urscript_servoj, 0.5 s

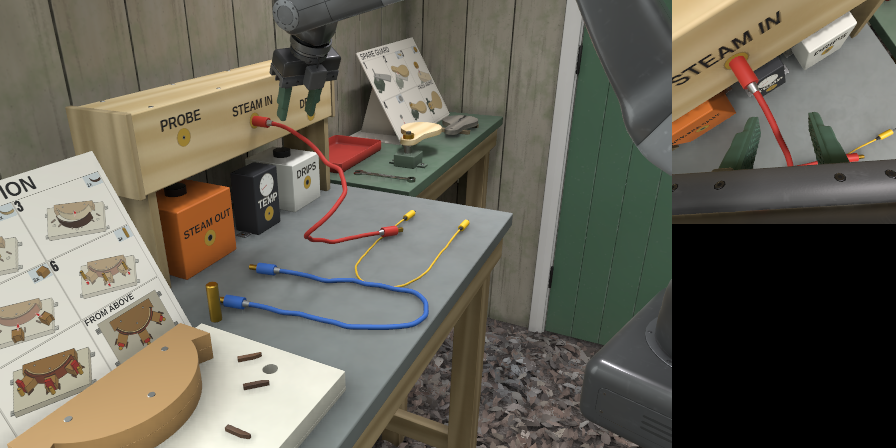R joints -12 46 58 -13 51 29, 778 43 262, 45 -9 -89, -19 -98 0, 48. Torso joints 519. Base. Camera -48 718 497, 67 -62 -40, -69 -72 -3
servoj([-0.2042, 0.8035, 1.0172, -0.2354, 0.8867, 0.5053])
rq_move(144)
set_torso([0.519])
set_base([0.000, 0.000, 0.0000])

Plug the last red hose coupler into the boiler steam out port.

servoj([-0.2171, 0.7415, 1.3461, -0.5237, 0.8432, 1.2302])
rq_move(145)
